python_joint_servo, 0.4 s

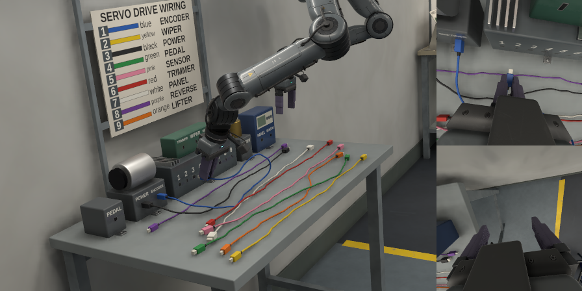R joints -39 4 -6 121 11 -76 14, 221 -238 907, 9 -2 -100, -29 -96 -1, 94. L joints -26 42 16 86 -51 -18 29, 328 509 894, 39 -17 -91, -38 -93 1, 13. Torso joints 638. Base. Camera -197 2014 1411, 29 -92 -27, -96 -27 -11
right.servo_j([-0.680, 0.071, -0.111, 2.107, 0.192, -1.330, 0.241])
right.gripper.move(0.094)
left.servo_j([-0.462, 0.734, 0.288, 1.493, -0.895, -0.321, 0.499])
left.gripper.move(0.013)
torso.move(0.638)
base.move(0.000, 0.000, 0.000)

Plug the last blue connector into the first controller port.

right.servo_j([-0.680, 0.070, -0.111, 2.107, 0.192, -1.330, 0.240])
left.servo_j([-0.300, 0.720, 0.195, 1.351, -0.863, -0.355, 0.489])
left.gripper.move(0.000)
